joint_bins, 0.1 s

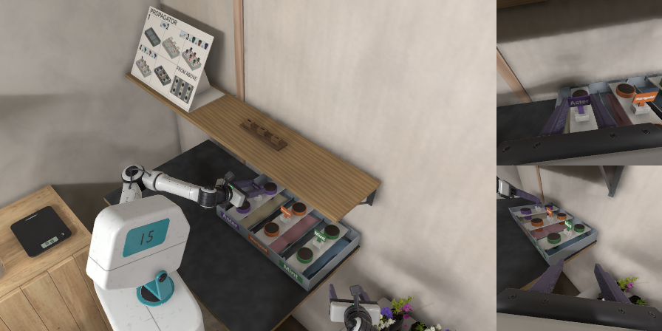R joints 120 71 -108 98 -53 49 -32, 566 -253 1017, 52 63 -57, 77 -64 0, 76. L joints 102 60 -93 121 -143 73 78, 611 277 1009, 90 13 -43, 14 -99 0, 51. Torso joints 239. Base. Camera -77 -660 2153, 43 61 -66, 82 -57 -1

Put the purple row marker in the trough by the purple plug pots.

128 128 128 128 128 128 128 151 126 128 128 128 126 127 129 92 128 128 128 128
